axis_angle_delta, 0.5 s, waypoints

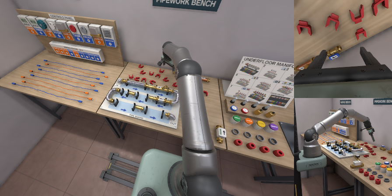R 780 202 117, 36 -11 -92, 48 87 9, 91. Base. Camera 3 170 708, 57 16 -81, 27 -96 0

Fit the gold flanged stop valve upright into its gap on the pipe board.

position: 6.4 -8.4 -3.7; rotation: -0.28 -0.25 0.93 25.8
